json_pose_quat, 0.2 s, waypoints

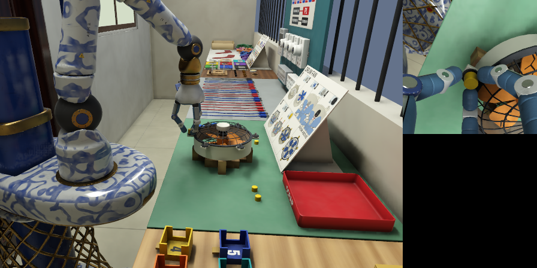R 256 259 908, 0 0 -100, 95 31 0, 20, tips 0 -18 146, 15 9 147, -15 9 146. Base. Camera 613 -569 1256, -33 87 -38, 93 36 1
{"arm": {"position": [0.256, 0.259, 0.908], "rotation": [0.001, -0.588, -0.809, 0.001], "gripper": 0.020, "thumb": [0.000, -0.018, 0.146], "index": [0.015, 0.009, 0.147], "middle": [-0.015, 0.009, 0.146]}, "base": [0.000, 0.000, 0.000]}

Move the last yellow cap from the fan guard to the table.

{"arm": {"rotation": [0.001, -0.588, -0.809, 0.000], "gripper": 0.016, "thumb": [0.000, -0.015, 0.146], "index": [0.012, 0.007, 0.147], "middle": [-0.013, 0.008, 0.146]}}
